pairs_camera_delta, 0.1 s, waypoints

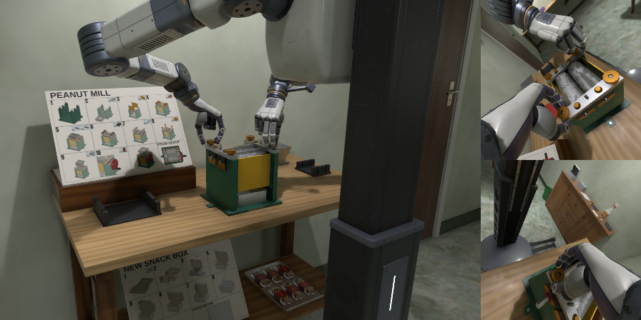R 101 -53 1213, -2 96 28, -39 25 -89, 31, tips 15 24 124, 24 70 125, 7 70 125, -10 40 65, -22 39 59. L -98 -64 1242, -2 96 26, -89 10 -44, 30, tips 15 -24 124, 24 -70 126, 7 -70 125, -10 -40 65, -21 -39 59. Base. Camera 1261, 1 -96 -28

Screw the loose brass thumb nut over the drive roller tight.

R: position x=-1 y=+0 z=+1 rotation rx=+0.4 ry=-30.6 rz=-8.9 grip=-1 thumb thumb_x=-1 thumb_y=+0 thumb_z=+0 index index_x=+0 index_y=-1 index_z=+0 middle middle_x=-1 middle_y=-1 middle_z=+0 ring ring_x=+0 ring_y=+0 ring_z=+1 little little_x=+0 little_y=+0 little_z=+0 | L: position x=+2 y=-1 z=+0 rotation rx=+0.9 ry=-28.8 rz=-8.4 grip=+1 thumb thumb_x=-1 thumb_y=+1 thumb_z=+0 index index_x=+0 index_y=+0 index_z=+0 middle middle_x=+0 middle_y=+0 middle_z=+0 ring ring_x=+0 ring_y=+0 ring_z=+1 little little_x=+0 little_y=+0 little_z=+0 | base forward=+0 left=+0 turn_left=+0.0
